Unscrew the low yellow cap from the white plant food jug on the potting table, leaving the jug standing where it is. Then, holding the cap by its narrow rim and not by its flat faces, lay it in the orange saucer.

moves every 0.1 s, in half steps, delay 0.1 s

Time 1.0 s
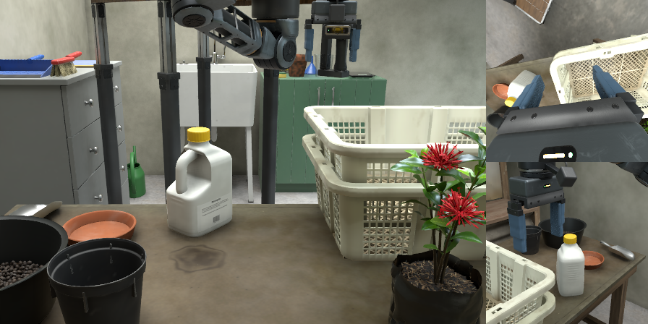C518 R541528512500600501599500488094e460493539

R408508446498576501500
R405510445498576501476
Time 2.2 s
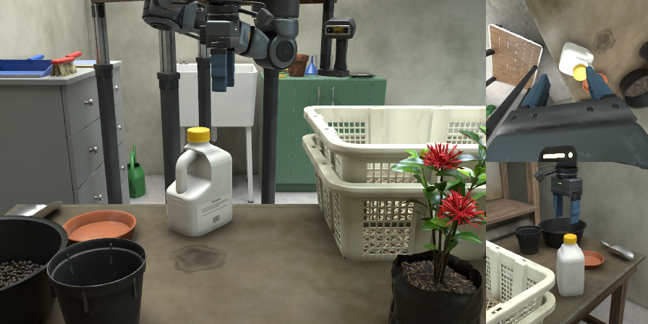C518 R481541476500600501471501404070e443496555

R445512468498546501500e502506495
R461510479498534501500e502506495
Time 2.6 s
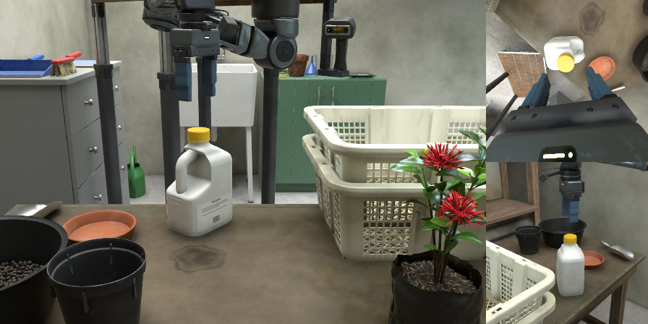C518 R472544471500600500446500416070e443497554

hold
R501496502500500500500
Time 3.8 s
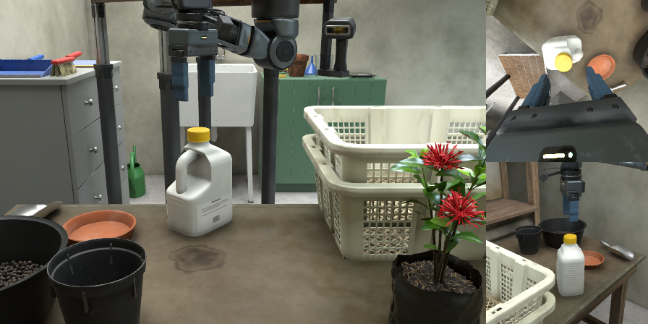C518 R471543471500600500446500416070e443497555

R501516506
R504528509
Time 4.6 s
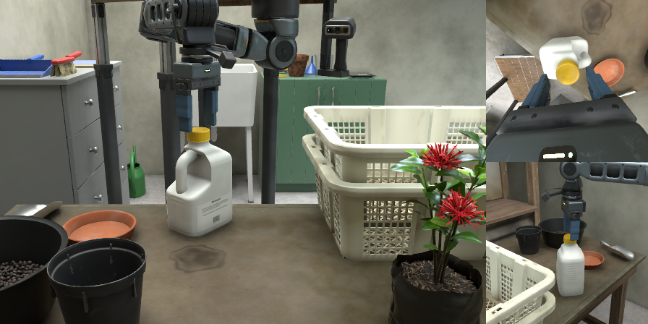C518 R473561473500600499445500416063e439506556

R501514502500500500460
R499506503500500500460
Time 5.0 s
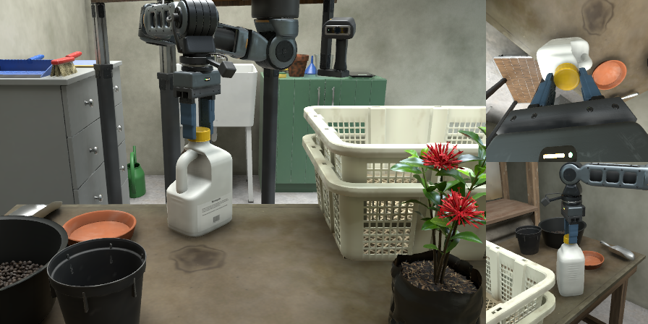C518 R473563473500600499445500416047e439507556

R500500504500500500490
R500500504500500500490
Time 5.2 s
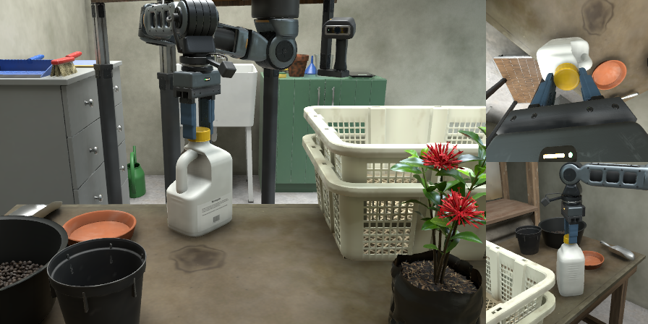C518 R473563473500600499445499416046e439507556

hold
hold
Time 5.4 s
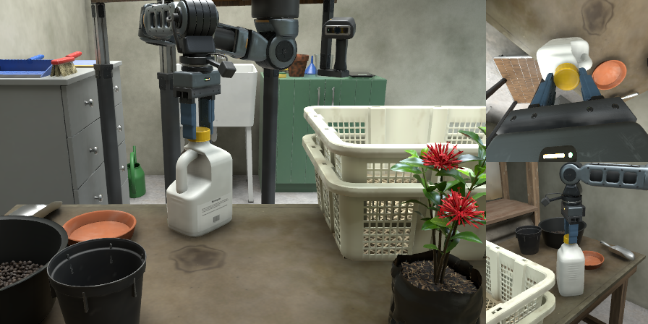C518 R473563473500600499445499416046e439507556

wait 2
R500510504
R500520504
R500530504
R501538506500498500500
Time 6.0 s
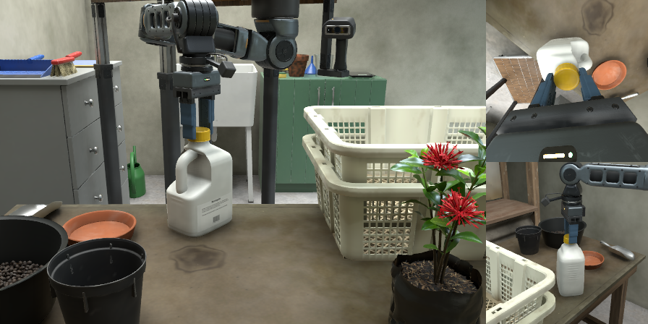C518 R473563472500600499445500416046e439508556

R501538506500490500500
R501538506501480502500
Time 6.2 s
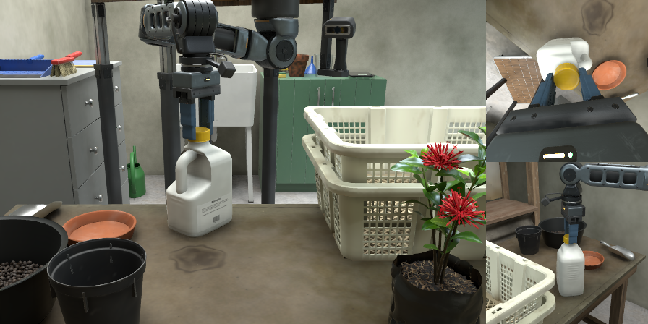C518 R473563472501600499446499416047e439508556

R501538506503468501500
R501538506504460503500e497518499
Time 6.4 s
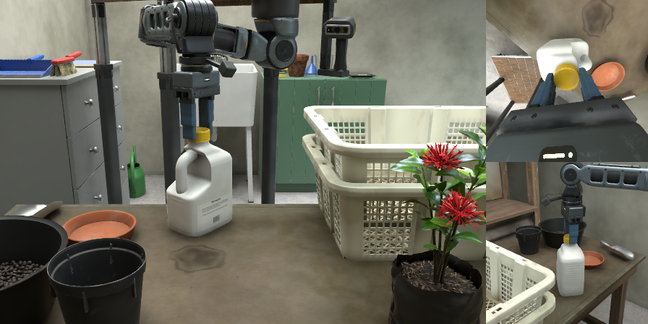C518 R473563472501600498452499412047e438509556

R501538506504458503500e499512498
R501538506504458503500e497520499
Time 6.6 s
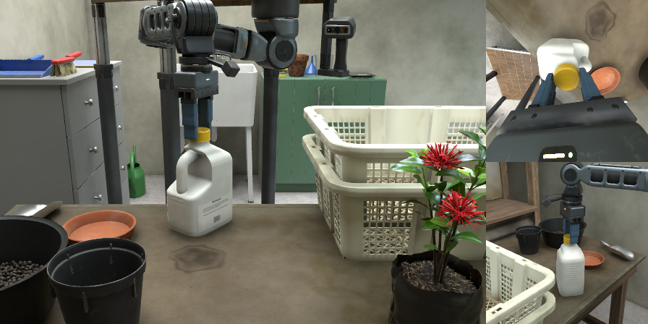C518 R473563472501600498464499407047e439508556

R501538506504460503500e498522496
R501538506504464503500
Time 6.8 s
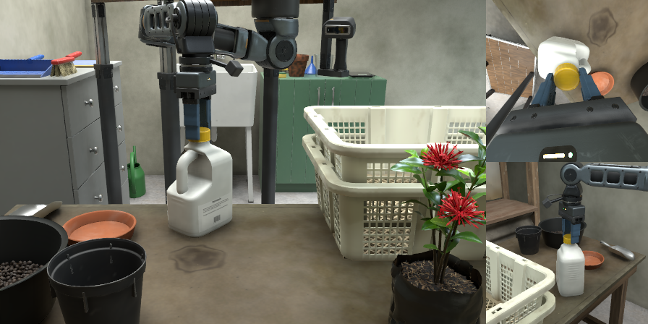C518 R473563472501600498477499403046e439509556

R502538508504476503500
hold
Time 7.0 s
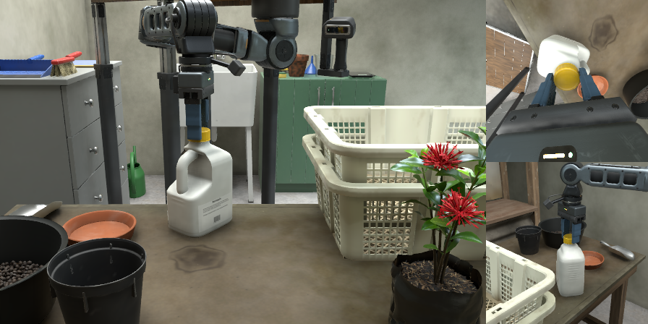C518 R473563472501600498488499401046e439509556

hold
R502532508504476503500
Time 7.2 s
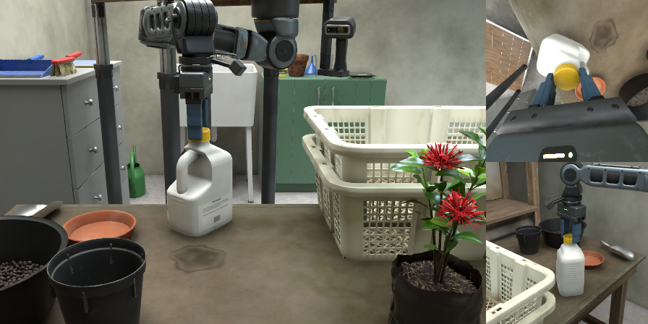C518 R473563472501600498490499401046e439509556

R502524508504454503500
R502518508502432504500
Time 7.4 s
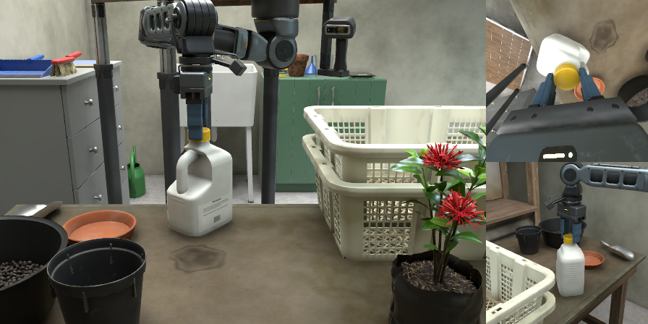C518 R473563472501600499501499400046e438510556

R500512509502416504500e499508498
R499510507504402503500e499510498
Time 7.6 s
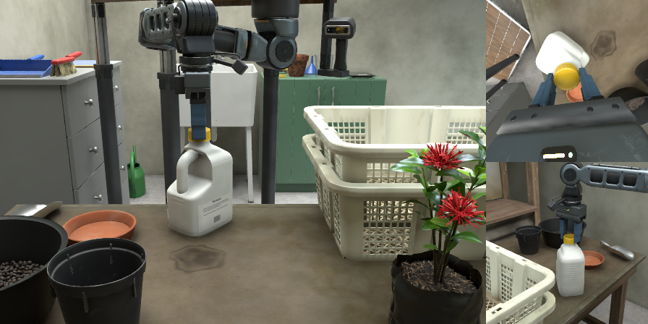C518 R473563472501600498528498404046e438511556

R499510507503394505500e500512496
R499510507503388505500e499512498
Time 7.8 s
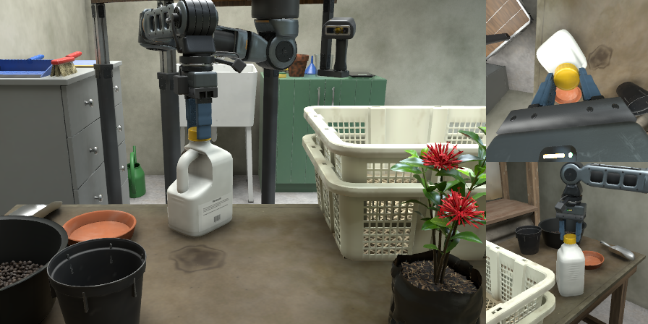C518 R473563472502600498562498421046e438512556

R499512507503388505500e502510495
R496512506503388505500e499514498
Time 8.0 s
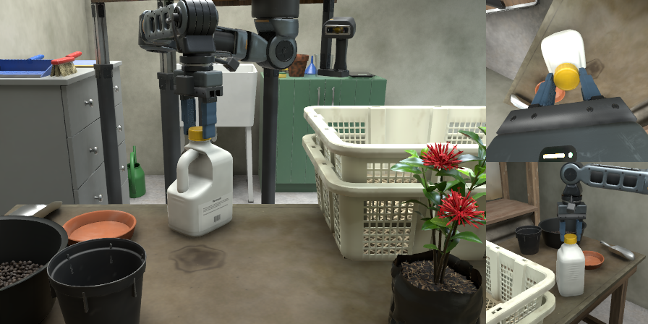C518 R473563472502600498588498453046e438513556

R496512506503388505500e499514498
R496512506501388506500e499514498
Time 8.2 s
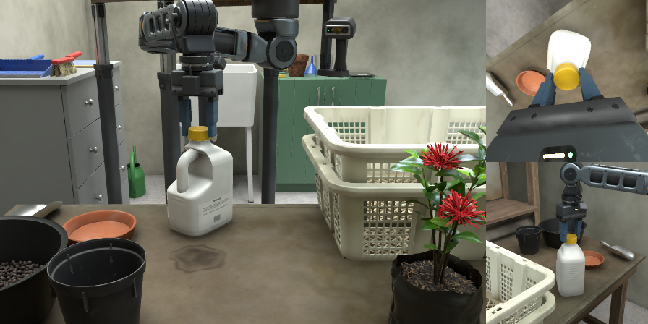C518 R473563472502600499600498493046e438514555

R498512505501388506500e501512497
R497512504501388506500e501510497
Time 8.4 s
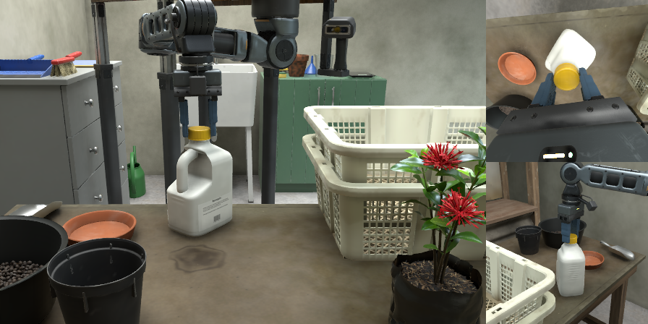C518 R473563473502600500594498534046e438515555

R495512504499388507500e498510501
R495512504498388505500e495512504
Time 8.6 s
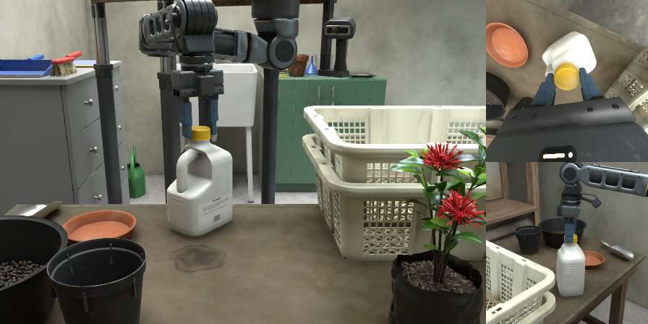C518 R473563473502600500564498577046e438515555

R497512504498388505500e498510501
R497512504498388505500e498510501
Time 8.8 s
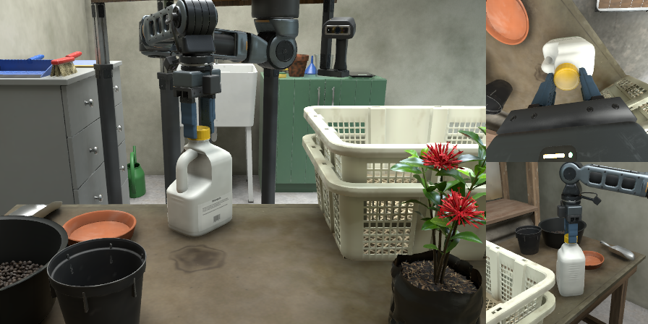C518 R473563473502600501537499593046e439516554

R497512504497388504500e495514504
R497512504497388504500e496514502
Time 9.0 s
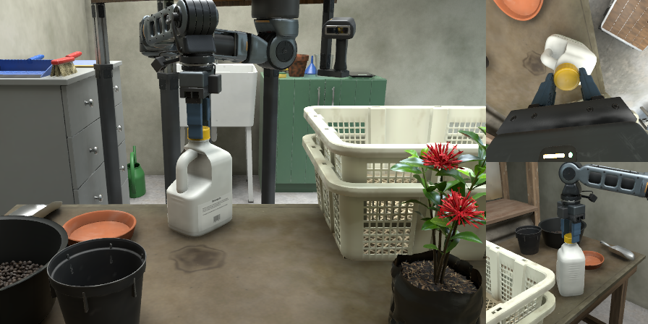C518 R473563473501600501496499600046e439516554

R497510504497388504500e495514504
R497510504496390502500e495510504
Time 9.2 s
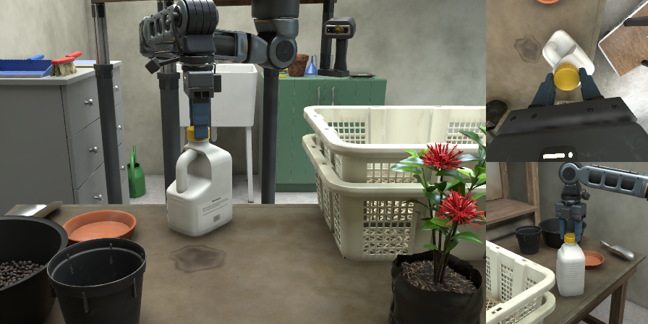C518 R473563473500600501456499590046e439517554

R499508503498390501500e494510507
R499506503498398501500e495512504
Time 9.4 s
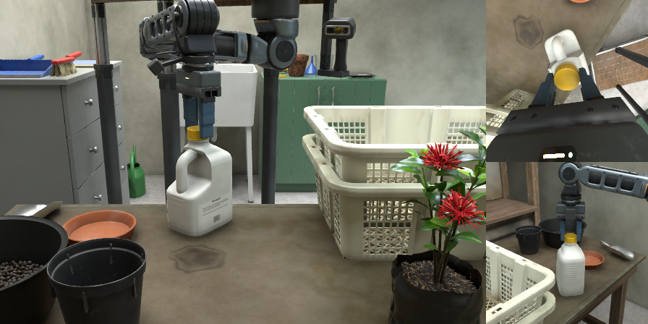C518 R473563473500600501423499564046e439517554

R499506503497408499500
R497504504500426500500
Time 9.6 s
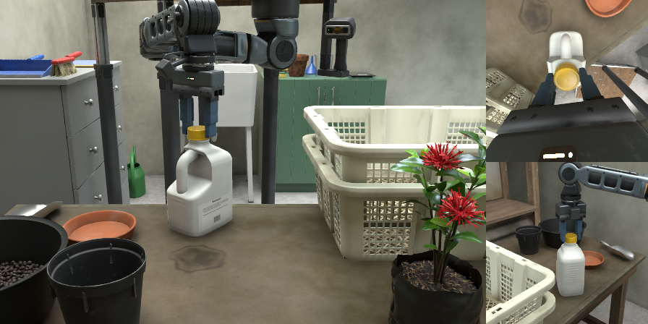C518 R473563473500600500405500532046e438518554

R497502504500444500500e497502504
R500494504500468500500
